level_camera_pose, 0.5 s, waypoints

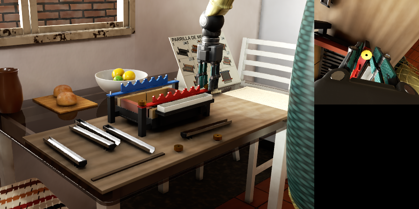R 195 352 1396, -1 100 0, 77 0 -63, 34. Base. Camera 515, 0 30 95, 100 -2 0
R549588599499600500577500437034 B500500500

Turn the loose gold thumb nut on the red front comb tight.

R548588599499600500591501540034
